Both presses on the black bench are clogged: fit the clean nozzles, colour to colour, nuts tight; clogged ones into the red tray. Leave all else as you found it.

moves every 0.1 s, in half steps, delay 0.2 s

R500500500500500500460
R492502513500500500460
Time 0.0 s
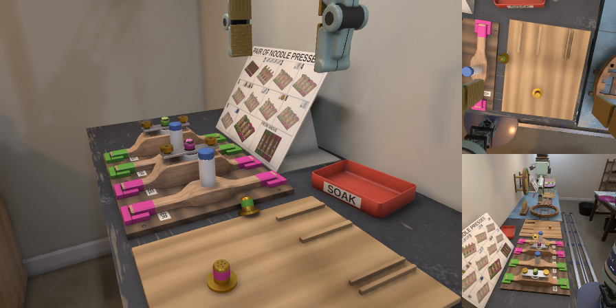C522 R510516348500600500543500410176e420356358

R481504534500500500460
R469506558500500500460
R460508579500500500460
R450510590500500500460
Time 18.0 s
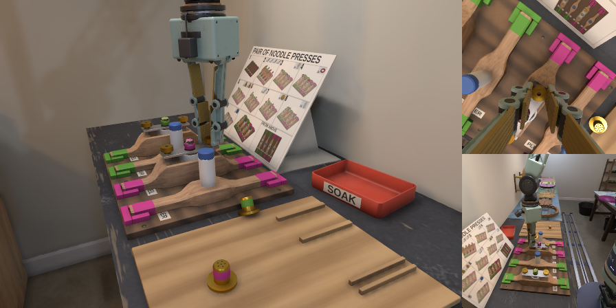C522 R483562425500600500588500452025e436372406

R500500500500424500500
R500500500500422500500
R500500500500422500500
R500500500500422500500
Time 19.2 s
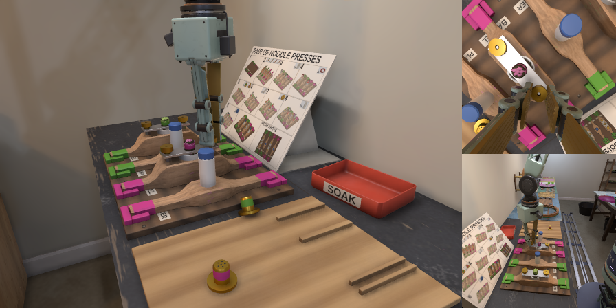C522 R483562425500600500526500597025e436372406

R500500500500456500500
hold
hold
hold
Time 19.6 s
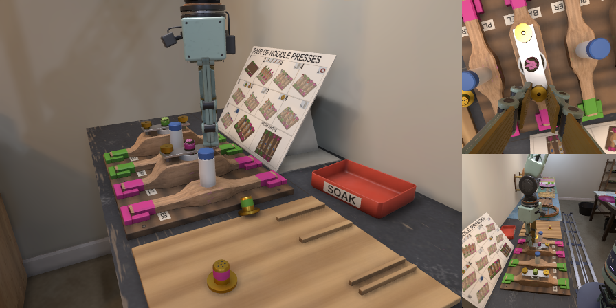C522 R483562425500600500492500600035e436372406

R500500500500520500500
R500500500500546500500
R500500500500564500500
R500500500500572500500
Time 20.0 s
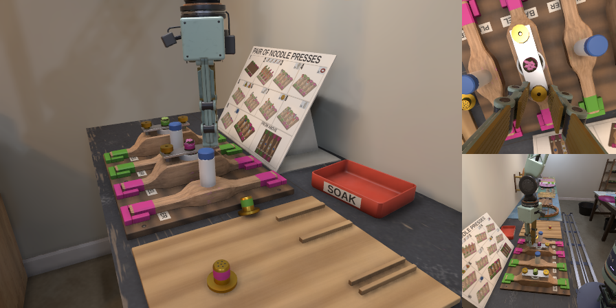C522 R483562425500600500510500600035e436372406

R500500500500576500500
R500500500500578500500
R500500500500578500500
R500500500500578500500
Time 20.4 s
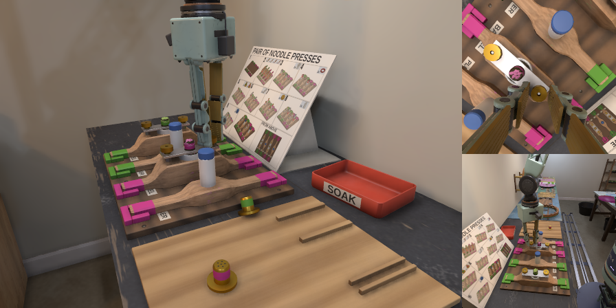C522 R483562425500600500563500578035e436372406

R500500500500578500500
R500500500500578500500
R500500500500578500500
R500500500500578500500
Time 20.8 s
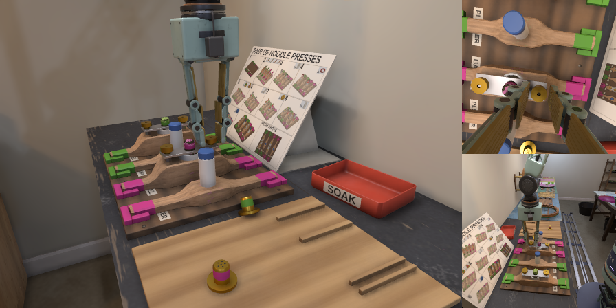C522 R483562425500600500596500528035e436372406

R500500500500578500500
R500500500500578500500
R500500500500576500500
R500500500500576500500
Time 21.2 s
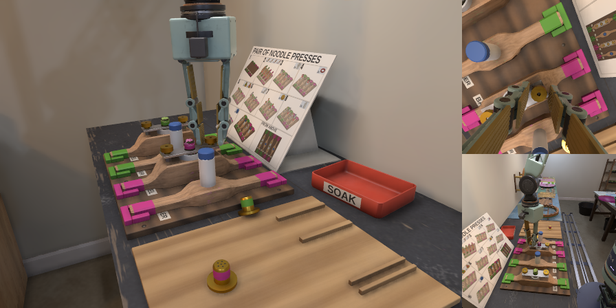C522 R483562425500600500595500468035e436372406

R500500500500578500500
R500500500500578500500
R500500500500576500500
R500500500500578500500
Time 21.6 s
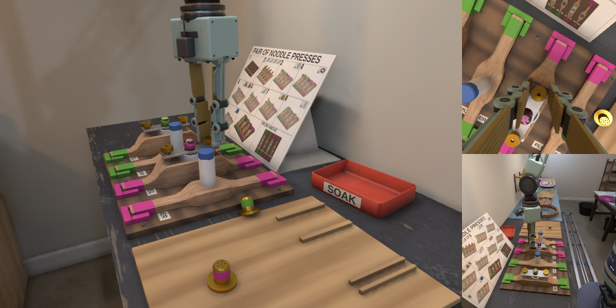C522 R484562425500600500560500420035e436372406

R500500500500580500500
R500500500500578500500
R500500500500578500500
R500500500500578500500
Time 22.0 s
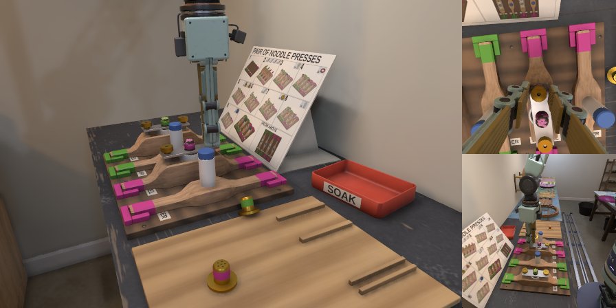C522 R484562425500600500504500400035e436372406

R500500500500576500500
R500500500500576500500
R500500500500576500500
R500500500500576500500
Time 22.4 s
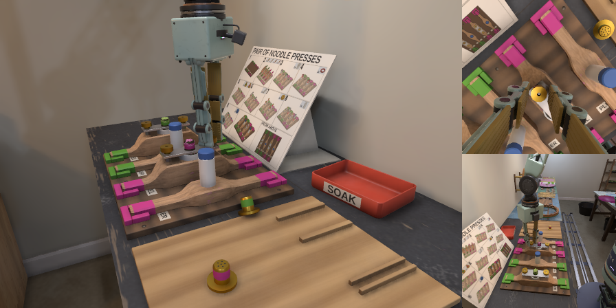C522 R484562425500600500447500415035e436372406

R500500500500578500500
R500500500500578500500
R500500500500578500500
R500500500500580500500
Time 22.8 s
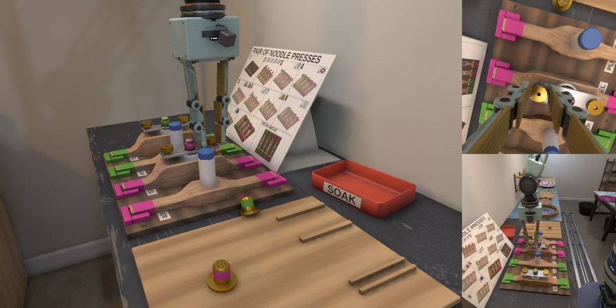C522 R483562425500600500408500461035e436372406

R500500500500578500500
R500500500500578500500
R500500500500578500500
R500500500500574500500
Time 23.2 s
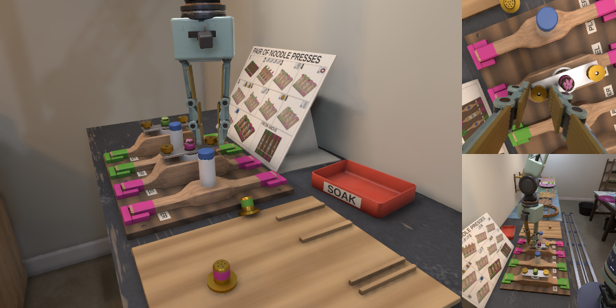C522 R483562425500600500402500521035e436372406

R500500500500566498500
R500500500500550498500
R500500500500524500500
hold
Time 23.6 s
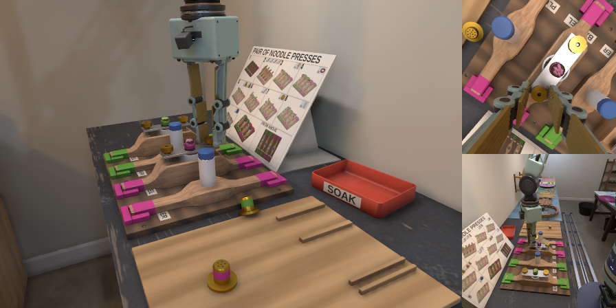C522 R483562425500600500424500565035e436372406

hold
R500500500500500500481
hold
hold
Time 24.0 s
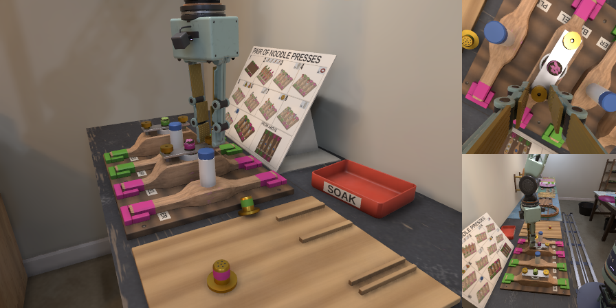C522 R484562425500600500426500567035e436372406

hold
hold
hold
hold
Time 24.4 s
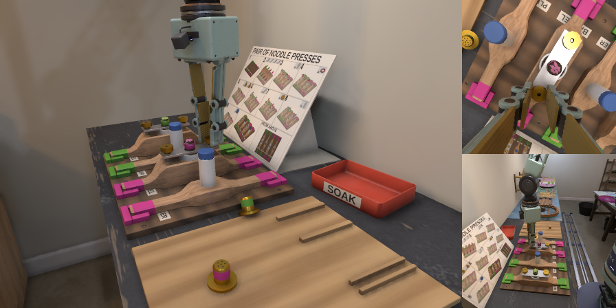C522 R483563425500600500426500567025e436372406

hold
R500498500500472500500
R500498500500444500500
R500498500500432500500
R500498500500426500500
R500498500500424500500
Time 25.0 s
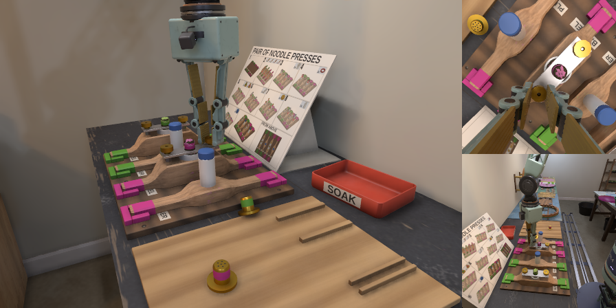C522 R483563425500600500407500538025e436372406

R500498500500424500500
R500498500500422500500
R500498500500422500500
R500498500500422500500
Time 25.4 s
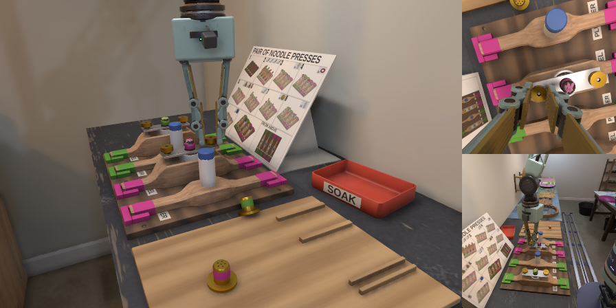C522 R483562425500600500402500479025e436372406

R500498500500420500500
R500498500500420500500
R500498500500422500500
R500498500500424500500
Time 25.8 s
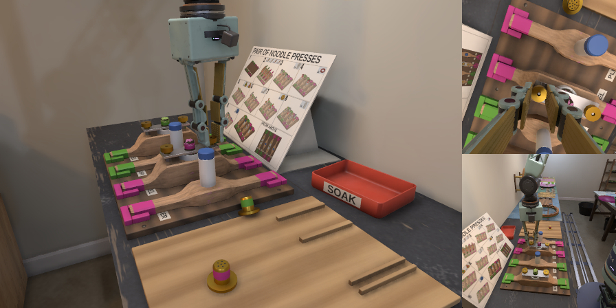C522 R483562425500600500432500426025e436372406

R500498500500424500500
R500498500500422500500
R500498500500422500500
R500498500500424500500
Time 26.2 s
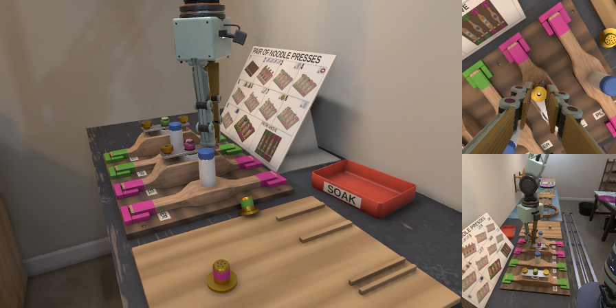C522 R483562425500600500486500401025e436372406

R500498500500424500500
R500498500500422500500
R500498500500420500500
R500500500500420500500
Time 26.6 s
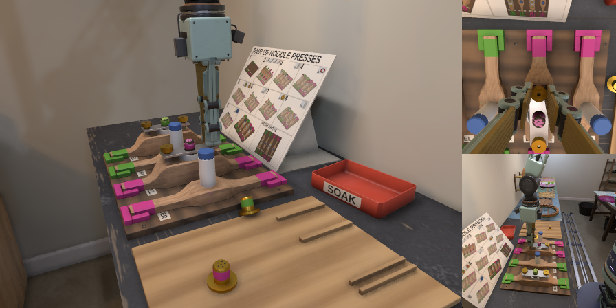C522 R483562425500600500544500410025e436372406

R500500500500422500500
R500500500498424500500
R500500500500424500500
R500500500500422500500
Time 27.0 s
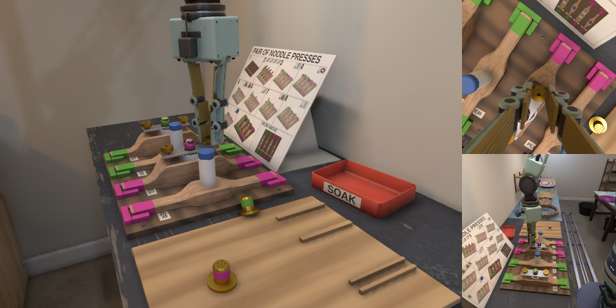C522 R483562425500600500588500452025e436372406

R500500498500422500500
R500500500500422500500
R500500500500424500500
R500500500500424500500
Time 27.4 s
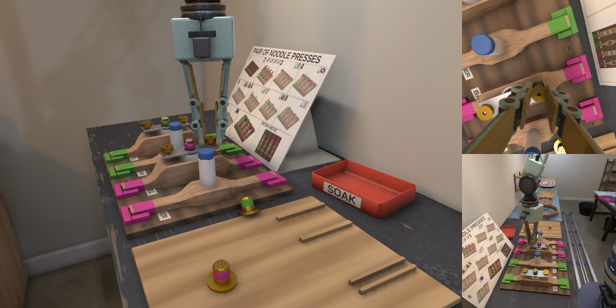C522 R484562425500600500599500510025e436372406

R500500500500422500500
R500500500500420500500
R500500500500420500500
R500500500500422500500
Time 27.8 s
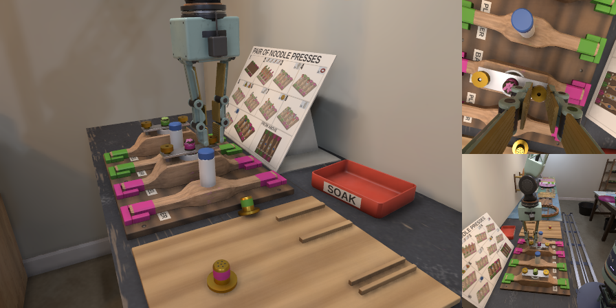C522 R484562425500600500576500565025e436372406

R500500500500424500500
R500500500500424500500
R500500500500428500500
R500500500500434500510
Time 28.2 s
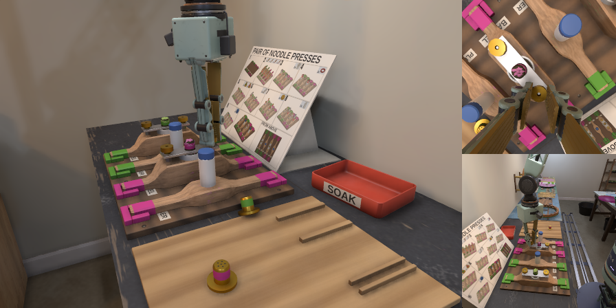C522 R484562425500600500526500597025e436372406

R500500500500456500500
hold
R500500500500498500500
hold
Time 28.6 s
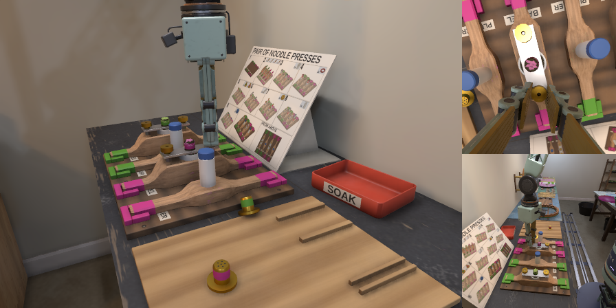C522 R483562425500600500493500600035e436372406

R500498500500520500500
R500498500500544500500
R500500500500562500500
R500502500500574500500
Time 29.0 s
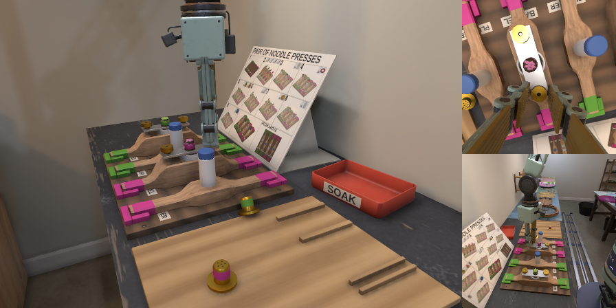C522 R483562425500600500509500600035e436371406

R500500500500578500500
R500500500500578500500
R500500500500580500500
R500500500500580500500
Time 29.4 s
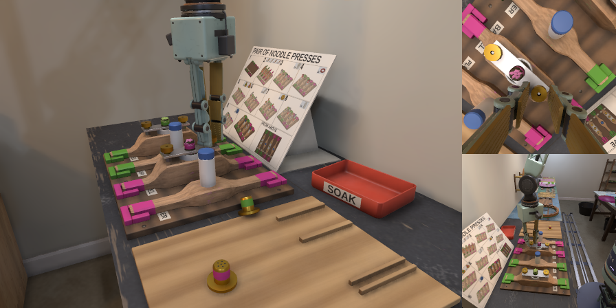C522 R483562425500600500562500578035e436372406

R500500500500578500500
R500500500500578500500
R500500500500578500500
R500500500500578500500
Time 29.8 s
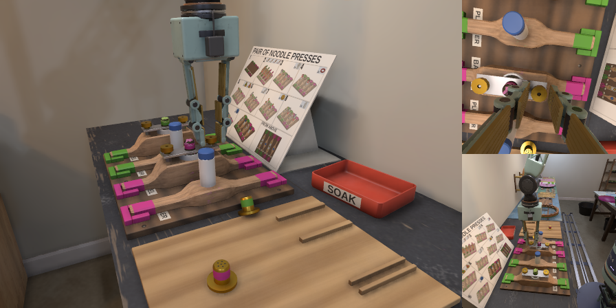C522 R484562425500600500596500528035e436372406

R500500500500578500500
R500500500500578500500
R500500500500578500500
R500500500500578500500
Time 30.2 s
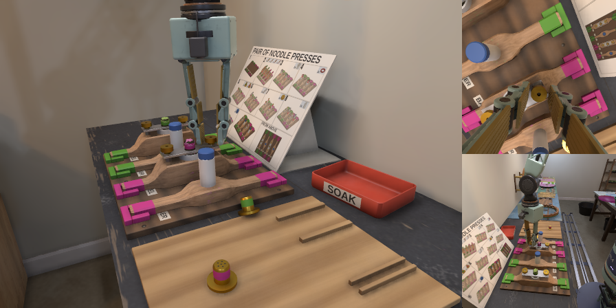C522 R483562425500600500595500468035e436371406

R500500500500578500500
R500500500500578500500
R500500500500578500500
R500500500500578500500
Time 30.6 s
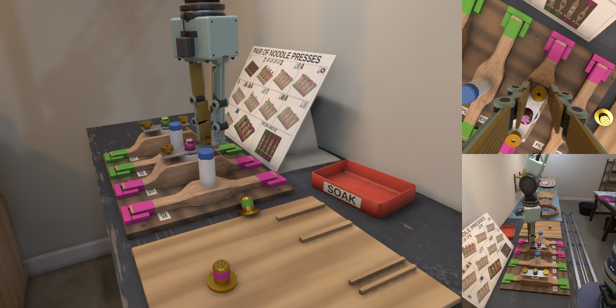C522 R484562425500600500559500419035e436371406

R500500500500578500500
R500500500500578500500
R500500500500578500500
R500500500500578500500
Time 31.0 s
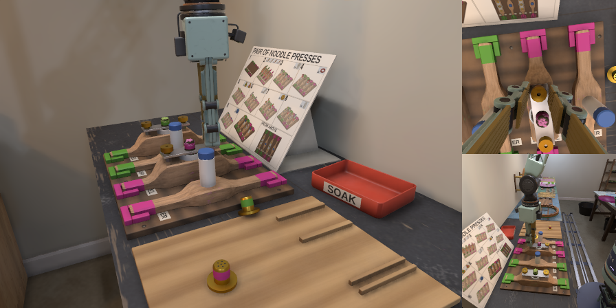C522 R484562425500600500502500400035e436371406

R500500500500578500500
R500500500500578500500
R500500500500578500500
R500500500502578500500
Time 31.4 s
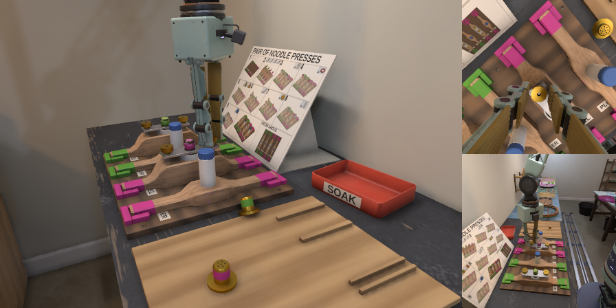C522 R484562425500600500445500417035e436371406

R500500500502578500500
R500500500500578500500
R500500500500572500500
R500500500500564500500
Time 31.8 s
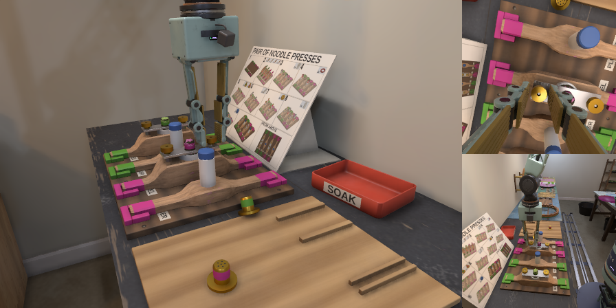C522 R484562425500600500407500463035e436371406

R500500500500542500500
R500500500500516500500
hold
R500500500500498500481
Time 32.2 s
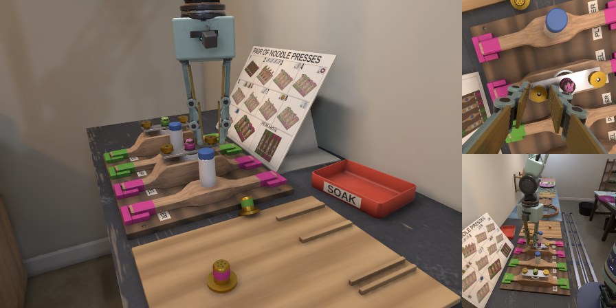C522 R484562425500600500400500495035e436371406

hold
hold
hold
hold
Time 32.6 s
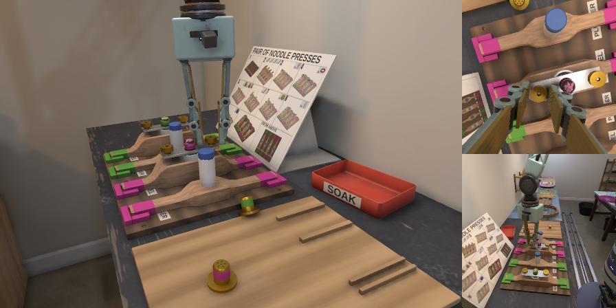C522 R483562425500600500400500494025e436371406

hold
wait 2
R500500500500474500500
R500500500500448500500
R500500500500434500500
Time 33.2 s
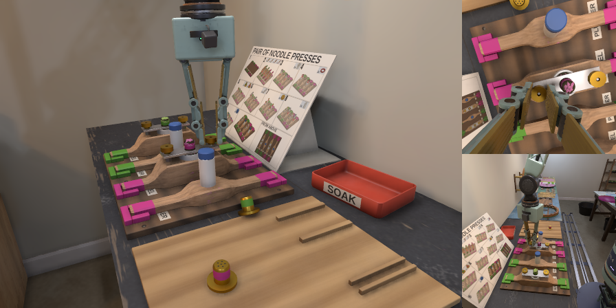C522 R483562425500600500400500492025e436371406

R500500500500426500500
R500500500500422500500
R500500500500422500500
R500500500500420500500
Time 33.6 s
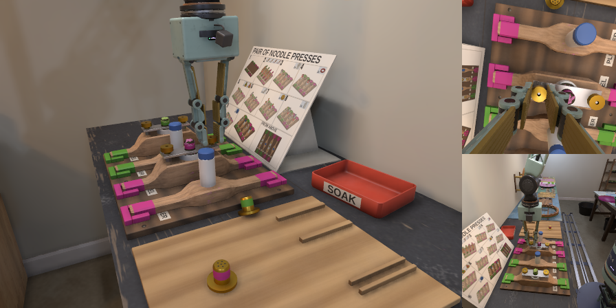C522 R484562425500600500418500442025e436371406

R500500500500422500500
R500500500500422500500
R500500500500422500500
R500500500500422500500
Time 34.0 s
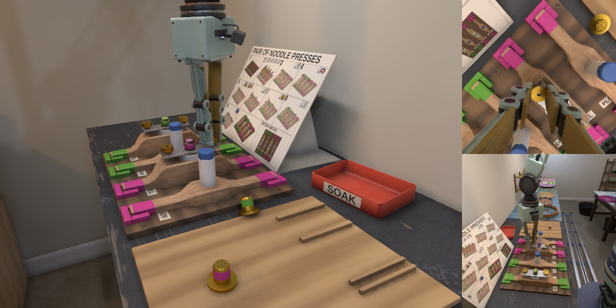C522 R484562425500600500466500406025e436371406

R500500500500420500500
R500500500500420500500
R500500500500422500500
R500500500500422500500
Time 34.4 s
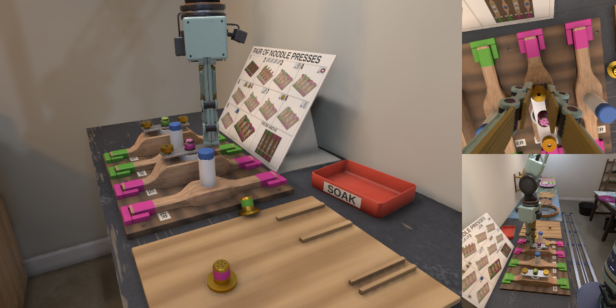C522 R484562425500600500527500404025e436371406

R500500500500422500500
R500500500500422500500
R500500500500422500500
R500500498500422500500
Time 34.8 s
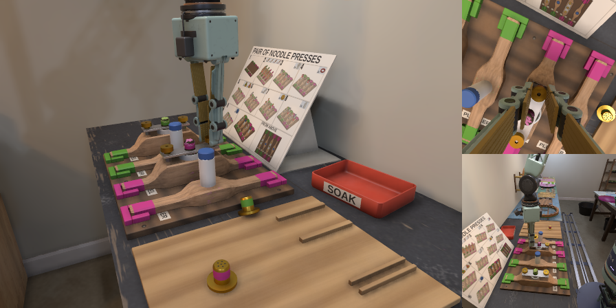C522 R484562425500600500577500436025e436371406

R500500498500422500500
R500500500500422500500
R500500500500422500500
R500500500500422500500
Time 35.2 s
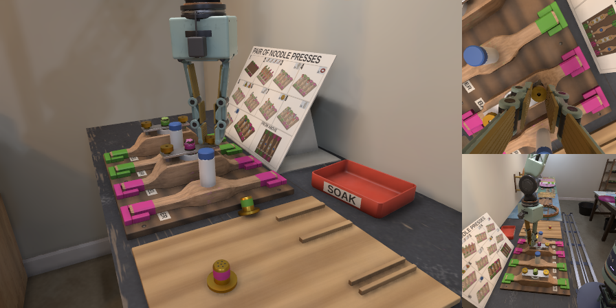C522 R484562425500600500600500492025e436371406

R500500500500422500500
R500500500500422500500
R500500500500422500500
R500500500500422500500
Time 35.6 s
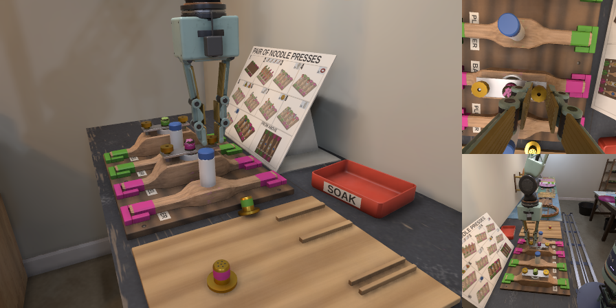C522 R484562425500600500587500550025e436371406

R500500500500420500500
R500500500500420500500
R500500500500424500500
R500500500500430500500
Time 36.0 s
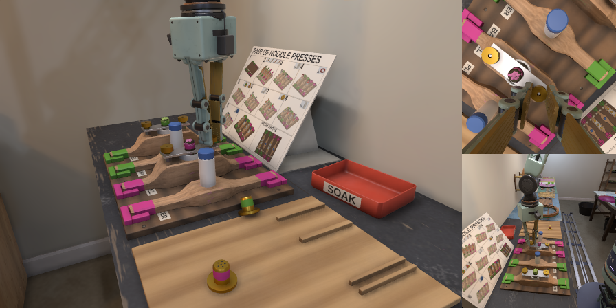C522 R484562425500600500542500591025e436371406

R500500500500442500510
R500500500500466500500
hold
hold
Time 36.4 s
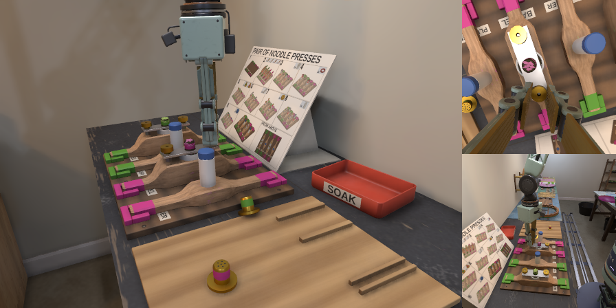C522 R484562425500600500494500600025e436371406

hold
hold
R500500500500504500500
R500500500500526500500
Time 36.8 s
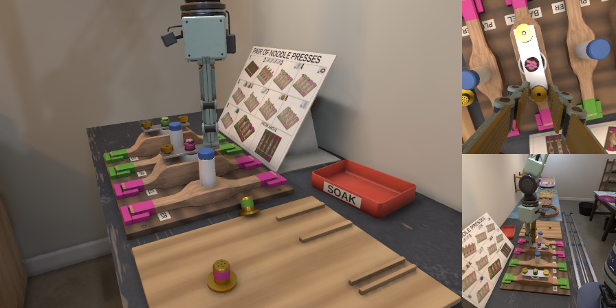C522 R484562425500600500493500600035e436371406

R500500500500550500500
R500500500500566500500
R500500500500576500500
R500500500500578500500
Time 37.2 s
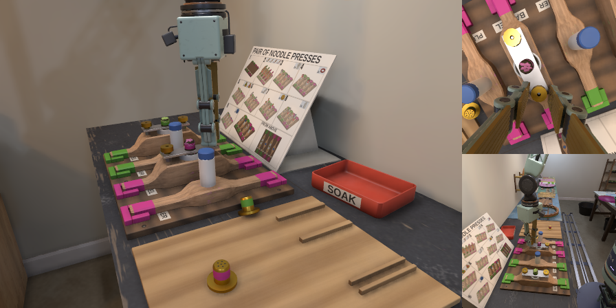C522 R484562425500600500526500597035e436371406

R500500500500578500500
R500500500500578500500
R500500500500578500500
R500500500500578500500
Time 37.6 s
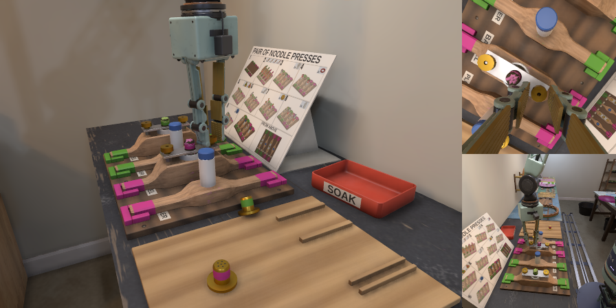C522 R484562425500600500577500564035e436371406

R500500500500578500500
R500500500500578500500
R500500500500578500500
R500500500500578500500
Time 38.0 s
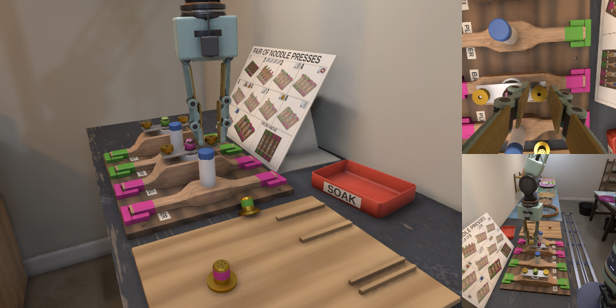C522 R484562425500600500600500509035e436371406

R500500500500578500500
R500500500500578500500
R500500500500578500500
R500500500500578500500
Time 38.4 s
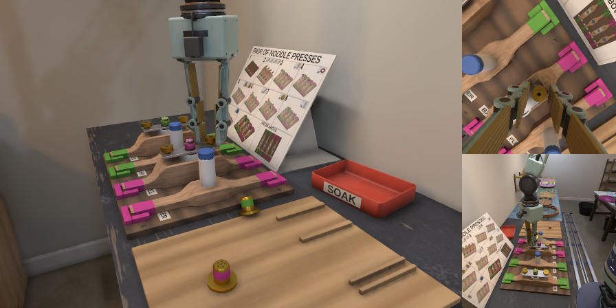C522 R484562425500600500587500450035e436371406

R500500500500578500500
R500500500500578500500
R500500500500578500500
R500500500500578500500
